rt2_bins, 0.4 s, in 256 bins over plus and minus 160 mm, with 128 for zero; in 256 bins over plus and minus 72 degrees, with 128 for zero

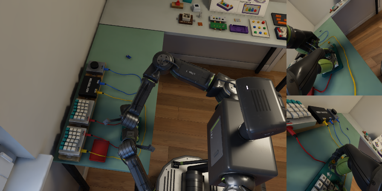R 496 -167 46, 0 -4 -100, 26 -96 3, 15, tips 18 30 124, 23 59 124, 5 61 124, -10 41 63, -21 39 56. L 438 -74 12, 0 -11 -99, -7 99 -11, 0, tips 33 -78 94, 29 -111 121, 6 -40 64, -10 -38 59, -22 -38 55. Base. Camera 380 390 1140, 3 -55 -84, -99 -12 4

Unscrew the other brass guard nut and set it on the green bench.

0 126 127 128 130 127 218 255 128 128 128 128 128 128 128 128 128 128 128 126 128 127 126 128 128 128 128 128 128 255 128 128 128 128 129 128 128 128 128 128 128 128 128 128 128 128 128 128
